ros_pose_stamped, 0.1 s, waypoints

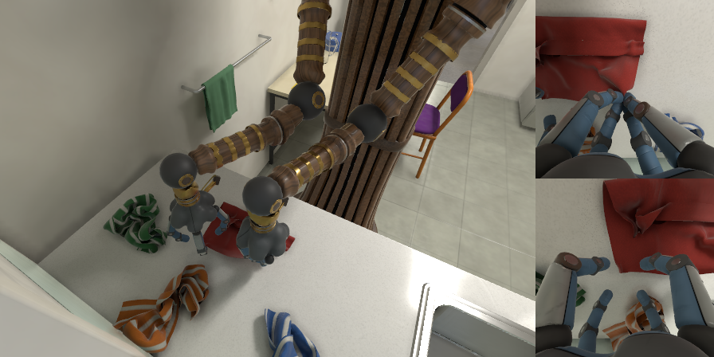R 723 -167 970, -1 0 -100, 60 80 0, 78, tips 0 -49 179, 49 1 179, 0 48 179, -48 0 179. L 673 35 983, 0 0 -100, -80 60 0, 0, tips 0 8 183, 15 -2 179, 3 -10 181, -8 -3 183. Camera 936 250 1701, -53 -40 -75, -61 79 0
right_pose: {position: {x: 0.7229, y: -0.1672, z: 0.9698}, orientation: {x: -0.319, y: -0.948, z: -0.001, w: 0.004}}
right_gripper: {position: 0.0775}
right_thumb: {thumb_x: 0.0000, thumb_y: -0.0489, thumb_z: 0.1787}
right_index: {index_x: 0.0488, index_y: 0.0013, index_z: 0.1789}
right_middle: {middle_x: -0.0004, middle_y: 0.0483, middle_z: 0.1789}
right_ring: {ring_x: -0.0478, ring_y: -0.0004, ring_z: 0.1787}
left_pose: {position: {x: 0.6730, y: 0.0350, z: 0.9834}, orientation: {x: -0.445, y: 0.896, z: 0.001, w: 0.001}}
left_gripper: {position: 0.0000}
left_thumb: {thumb_x: 0.0000, thumb_y: 0.0084, thumb_z: 0.1829}
left_index: {index_x: 0.0146, index_y: -0.0020, index_z: 0.1793}
left_middle: {middle_x: 0.0034, middle_y: -0.0099, middle_z: 0.1809}
left_ring: {ring_x: -0.0080, ring_y: -0.0026, ring_z: 0.1829}

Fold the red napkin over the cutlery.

right_pose: {position: {x: 0.7336, y: -0.1676, z: 0.9616}, orientation: {x: -0.317, y: -0.948, z: 0.001, w: 0.004}}
right_gripper: {position: 0.0779}
right_thumb: {thumb_x: 0.0000, thumb_y: -0.0496, thumb_z: 0.1790}
right_index: {index_x: 0.0497, index_y: 0.0012, index_z: 0.1788}
right_middle: {middle_x: 0.0000, middle_y: 0.0497, middle_z: 0.1787}
right_ring: {ring_x: -0.0496, ring_y: -0.0005, ring_z: 0.1784}
left_pose: {position: {x: 0.6738, y: 0.0352, z: 0.9831}, orientation: {x: -0.445, y: 0.896, z: 0.003, w: -0.003}}
left_thumb: {thumb_x: 0.0000, thumb_y: -0.0158, thumb_z: 0.1702}
left_index: {index_x: -0.0090, index_y: 0.0004, index_z: 0.1645}
left_middle: {middle_x: 0.0004, middle_y: 0.0180, middle_z: 0.1629}
left_ring: {ring_x: 0.0223, ring_y: -0.0001, ring_z: 0.1650}
